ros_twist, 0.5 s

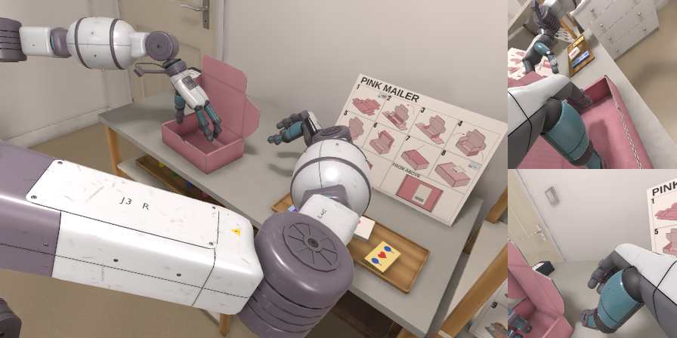R 867 -203 130, -9 81 -58, 97 19 13, 41, tips 21 27 153, 30 89 154, 6 89 155. L 761 38 86, 13 2 -99, -8 100 1, 116, tips 21 11 153, 30 -125 155, 6 -127 155. Base. Camera 135 -665 641, 64 47 -60, 64 -76 9

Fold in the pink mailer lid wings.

right_twist: {linear: {x: 0.068, y: 0.102, z: -0.017}, angular: {x: 0.18, y: 0.35, z: -0.11}}
right_gripper: {position: 0.041}
right_thumb: {thumb_x: 0.000, thumb_y: 0.000, thumb_z: 0.000}
right_index: {index_x: 0.000, index_y: 0.000, index_z: 0.000}
right_middle: {middle_x: 0.000, middle_y: 0.000, middle_z: 0.000}
left_twist: {linear: {x: 0.031, y: -0.004, z: -0.123}, angular: {x: 0.00, y: 0.00, z: 0.03}}
left_gripper: {position: 0.117}
left_thumb: {thumb_x: 0.000, thumb_y: 0.000, thumb_z: 0.000}
left_index: {index_x: 0.000, index_y: 0.000, index_z: 0.000}
left_middle: {middle_x: 0.000, middle_y: 0.000, middle_z: 0.000}
cmd_vel: {linear: {x: 0.000, y: 0.000}, angular: {z: 0.000}}
